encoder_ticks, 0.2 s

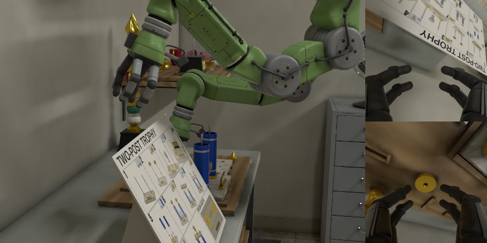R joints -22 1 23 74 156 94 50, 534 8 818, 28 19 -94, -56 83 0, 58, tips 19 -37 147, 18 37 147, -18 37 147, -18 -37 147. L joints 34 -1 59 76 126 143 31, 507 471 1084, 35 19 -92, -49 87 -1, 54, tips 18 35 134, 18 -35 134, -18 -34 134, -18 35 134. Torso joints 768. Base. Camera 157 1587 1270, 20 -96 -19, -98 -20 0
1794,2063,2309,2890,3822,3118,2614,58,19,-37,147,18,37,147,-18,37,147,-18,-37,147,2430,2040,2718,2914,3478,3677,2400,54,18,35,134,18,-35,134,-18,-34,134,-18,35,134,768,0,0,2048

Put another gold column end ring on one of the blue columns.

1794,2069,2291,2876,3836,3084,2626,58,19,-36,147,18,36,147,-18,36,147,-18,-37,147,2430,2040,2718,2914,3478,3677,2400,54,18,35,134,18,-35,134,-18,-34,133,-18,34,134,768,0,0,2048
